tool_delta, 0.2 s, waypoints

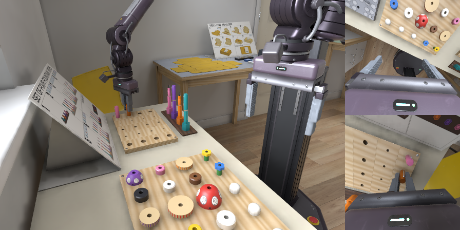R -198 363 879, 0 100 0, -72 0 70, 14. L 207 206 417, 0 100 0, -69 0 73, 110. Camera 1133, -1 42 91, 100 3 0

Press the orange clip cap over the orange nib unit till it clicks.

R499500483500500500486 L500500500500500500500
